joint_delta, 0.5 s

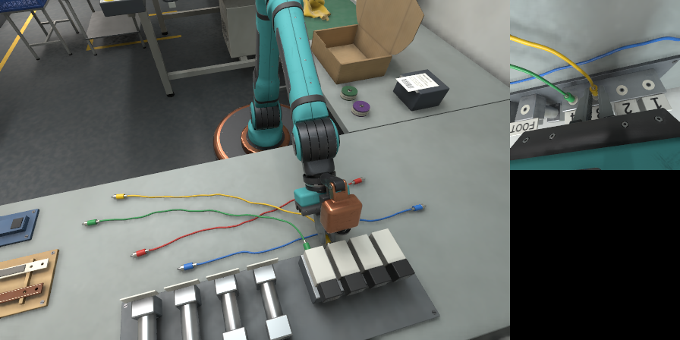R joints -12 2 108 8 31 -11, 786 168 51, 60 20 -77, -31 95 0, 12. Camera 1035 35 625, -60 -6 -80, -7 100 -3

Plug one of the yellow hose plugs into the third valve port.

R499511489498497503488
